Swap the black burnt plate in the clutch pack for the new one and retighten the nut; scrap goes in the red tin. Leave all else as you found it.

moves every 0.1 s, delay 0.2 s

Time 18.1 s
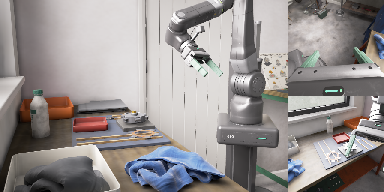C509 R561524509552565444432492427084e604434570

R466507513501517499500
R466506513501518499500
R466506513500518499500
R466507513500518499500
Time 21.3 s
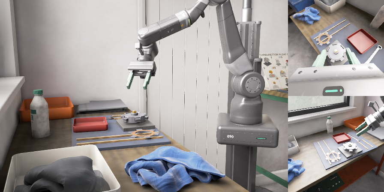C509 R492540535477570433405500532059e580440574

R500513493518498495500
R500513494519498495500
R499513494518498495500
R499513494518498495500
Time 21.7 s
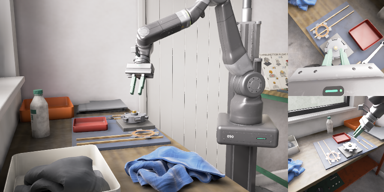C509 R491545532485587452404499529022e578442567

R500513494518498495500
R500512494518498495500
R500512494518498495500
R500511494517498495500
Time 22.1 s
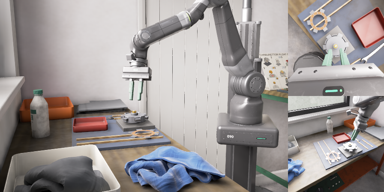C509 R491551530493597477403499526022e573445559

R500510494514498496500
R500508495511499497500
R501505497506500498500
hold
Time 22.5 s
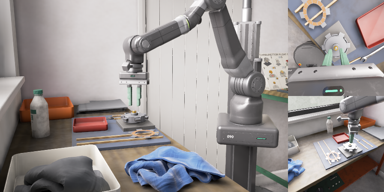C509 R490556527499600498403500523022e568450551

hold
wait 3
R500499501
hold
R501499501
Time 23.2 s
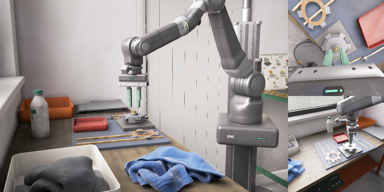C509 R490556527500600500403500523022e567451550

hold
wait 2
R501501501
R501502501500501500500
R501504501
